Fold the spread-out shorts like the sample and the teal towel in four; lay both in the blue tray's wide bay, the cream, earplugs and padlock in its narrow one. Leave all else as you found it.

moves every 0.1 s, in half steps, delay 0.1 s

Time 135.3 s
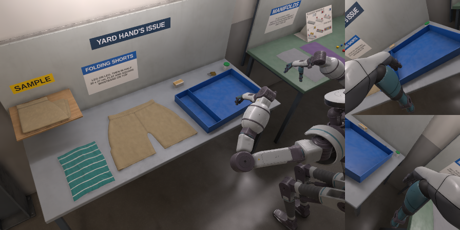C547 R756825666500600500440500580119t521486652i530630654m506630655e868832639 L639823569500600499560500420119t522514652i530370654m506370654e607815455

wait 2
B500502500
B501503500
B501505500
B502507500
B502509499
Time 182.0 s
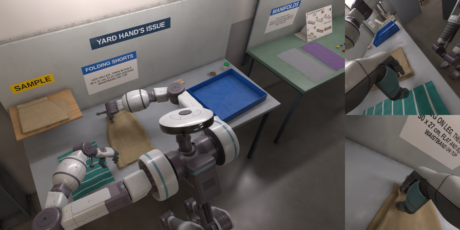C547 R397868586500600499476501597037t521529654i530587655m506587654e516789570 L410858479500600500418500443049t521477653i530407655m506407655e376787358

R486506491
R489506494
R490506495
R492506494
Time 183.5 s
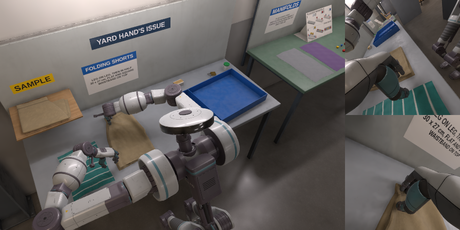C547 R393870584500600500477500597037t521529654i530587655m506587654e512791568 L410858479500600500418500443049t521477653i530407655m506407655e376787358

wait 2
R500498500
R500490500t500500499m500501500
R500484503i499500499
R500480503
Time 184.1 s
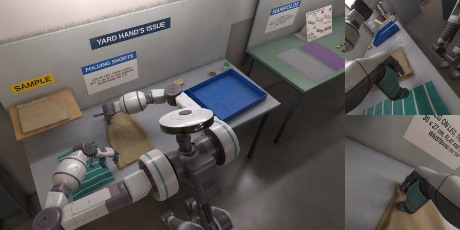C547 R393869584500600500477500597037t521529653i530587655m506587655e512790568 L410858479500600500418500443049t521477653i530407655m506407655e376787358

R501478504i499500500
R503478506500498500500i500501501m500499500
R505480512500494500500t500504500i500498500m500498499
R508480517500488500500t501509499i500495499m500496499
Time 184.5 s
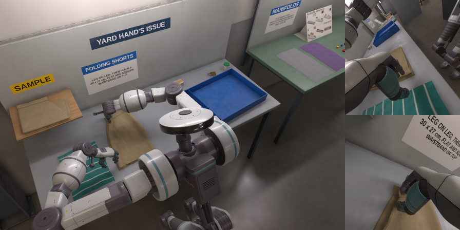C547 R393865585500600500477500597038t521529653i529587654m506587655e513788568 L410858479500600500418500443049t521477653i530407655m506407655e376787358

R514482530500484500500t500499501i501500500m500501500
R521482540500482500500i500502501
R525486548500480500500t499495501i500503501
R524490543500480500500
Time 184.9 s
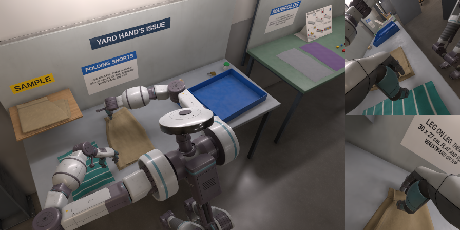C547 R396861590500600500467500595035t522531653i530586654m506586654e518785572 L410858479500600500418500443049t521477653i530407655m506407655e376786358

R520496539500480500500
R517500533500482500500
R512504527500482500500
R510504523499484501500
